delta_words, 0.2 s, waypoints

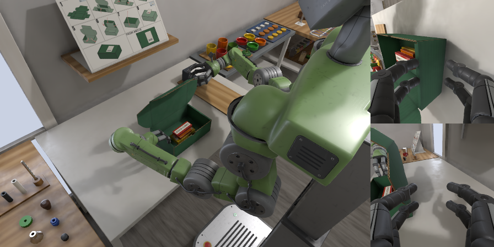R 61 737 1029, -87 25 -43, -43 4 90, 49, tips 18 -32 146, 18 33 147, -18 33 146, -18 -33 146. L -80 833 658, 48 73 50, -52 69 -51, 45, tips 18 30 146, 18 -30 146, -18 -30 146, -18 30 147. Base. Camera 1703, 2 72 69, 100 -3 0

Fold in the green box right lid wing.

R left 16 down 7 near 25 tipnear 4 ccw 1 tipright 2 close 1t500501500i500500500m500499500r500500500 L right 2 down 11 near 2 tipnear 1 close 15i500516498m500511498r500501500 B500500500
